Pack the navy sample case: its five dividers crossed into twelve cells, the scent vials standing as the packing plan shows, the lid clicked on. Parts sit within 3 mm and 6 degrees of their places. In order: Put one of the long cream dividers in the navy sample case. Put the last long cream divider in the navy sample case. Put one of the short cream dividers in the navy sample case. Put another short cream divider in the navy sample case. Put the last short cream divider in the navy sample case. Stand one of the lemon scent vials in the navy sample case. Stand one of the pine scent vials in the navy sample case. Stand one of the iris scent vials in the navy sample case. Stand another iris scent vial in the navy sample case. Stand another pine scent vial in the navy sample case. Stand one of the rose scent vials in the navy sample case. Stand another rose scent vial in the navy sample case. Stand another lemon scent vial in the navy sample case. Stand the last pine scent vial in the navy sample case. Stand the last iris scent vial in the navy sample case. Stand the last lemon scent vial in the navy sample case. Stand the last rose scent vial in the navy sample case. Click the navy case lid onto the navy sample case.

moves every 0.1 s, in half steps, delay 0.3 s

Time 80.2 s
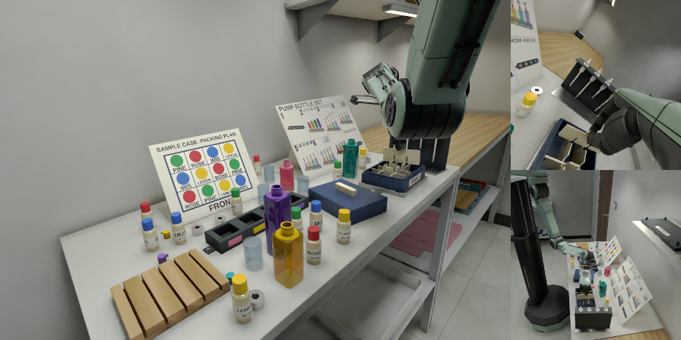C519 R617563467514599500585488551000t520547649i523563650m508554576r487551567e568518364

R500506500
R501504502
R497502505
R493502506
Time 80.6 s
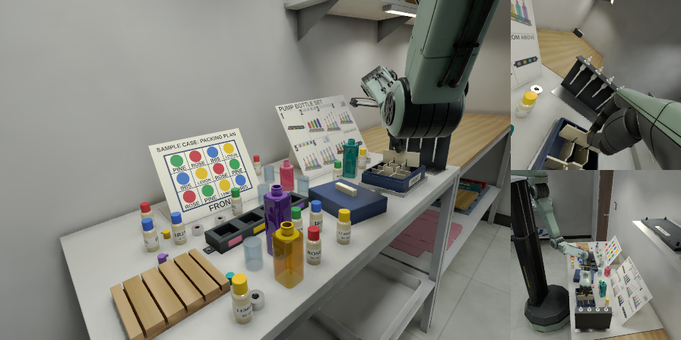C519 R617565467514599499586488550000t520547649i523563650m508554576r487551567e568517365

R497502503502498501500
R502504499503496503500
R505506496505496503500
R505506496506496505500
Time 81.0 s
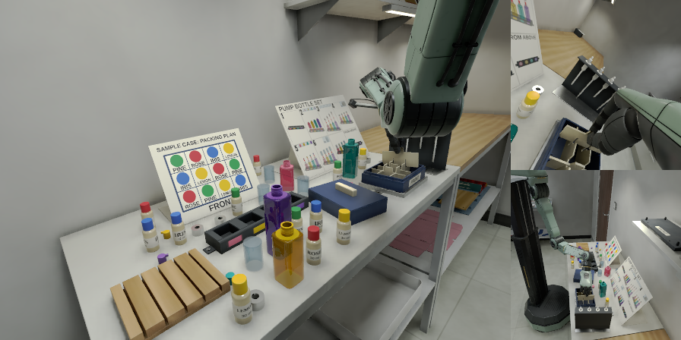C519 R616565468513599501585488551000t520547649i523563650m508554576r487551567e568517365

R503506497506498505500
R503506497506500505500
R501508496503502503500
R501508496500502500500
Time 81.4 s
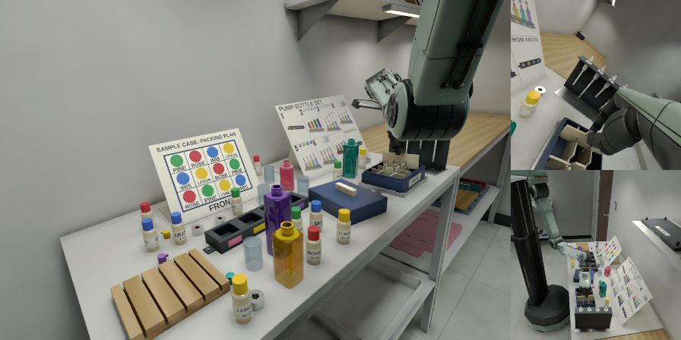C519 R617566468510599504585489552000t520547649i523563650m508554576r487551567e568518362

hold
hold
R500500500
hold
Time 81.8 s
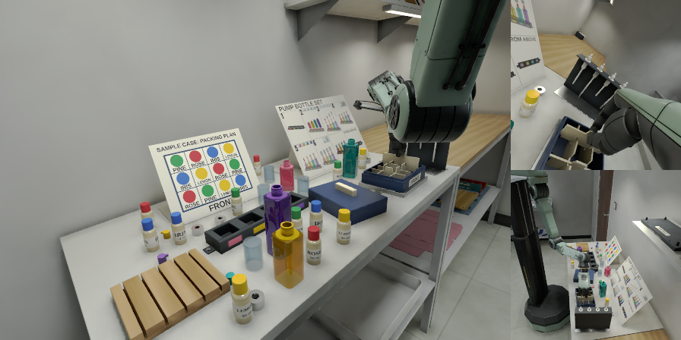C519 R617568467509599505585489551000t520547649i523563650m508554576r487551567e569519361

R500502500
R500512500
R501524498
R501530498
R500530500
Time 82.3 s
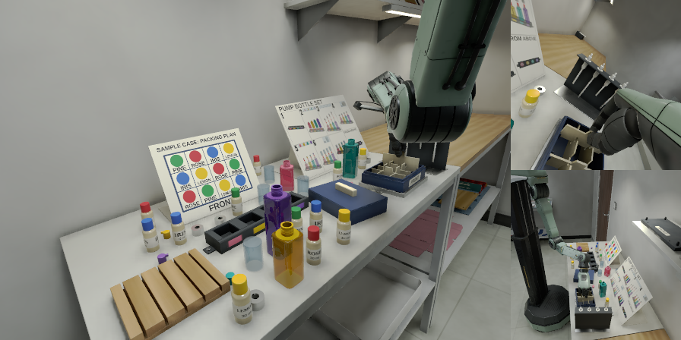C519 R617569467509599505585489551000t520547649i523563650m508554576r487551567e569519362

R500526500
R500522500
hold
R500502500
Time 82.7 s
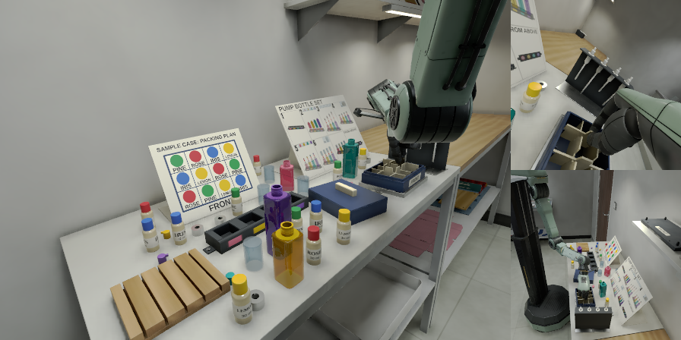C519 R617576467509599505585490551000t521546649i523563650m508554576r487551567e569519361

hold
hold
Rt501505498i500495498
Rt500499500i500499500
Ri500501500
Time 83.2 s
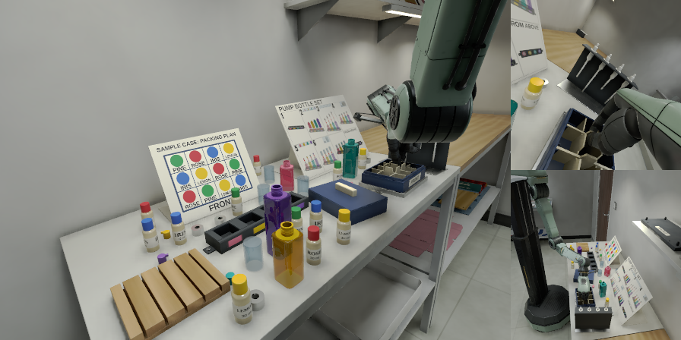C519 R617577467509599505585489551000t520545649i523564651m508554576r487551567e569519361

hold
Rt500499500i500501500
Ri500501500
Rt501495500i500506500m500500501r500500501
Rt500495500i499506500m500499506r500498506
Rt500497500m500500506r500497508
Rt499500500i499502500m500497506r500497508
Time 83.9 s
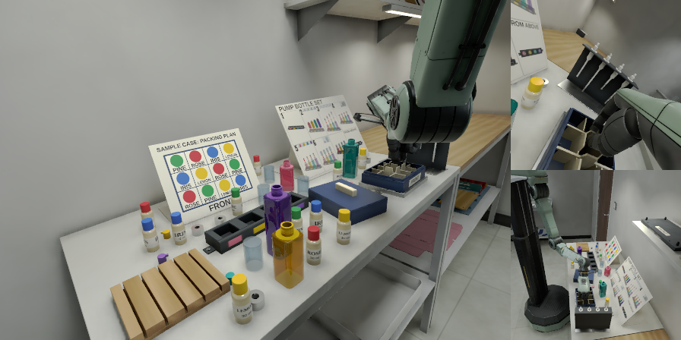C519 R617577467509599505585489551000t520543649i523567650m508554576r487551567e569519361

R500490500m500500507r500499506
R500472500m500500506r500500504
R496460507500496500500
R492458517498490501500m500500503r500500501
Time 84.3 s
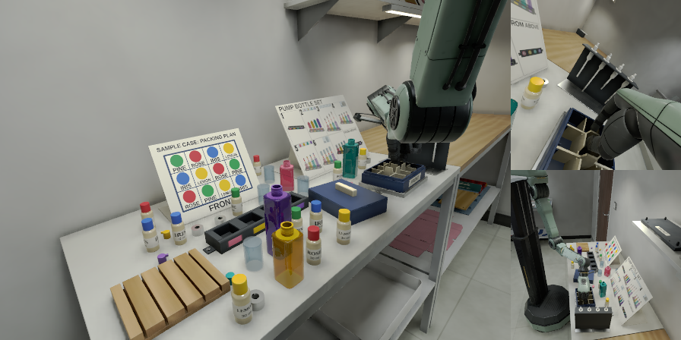C519 R617576467510599505585489551002t520540649i522571650m508551584r487548577e569519361

R486464531499482502500r500500501
R478472546497474505500
R475480555497468505500
R473482558497464505500
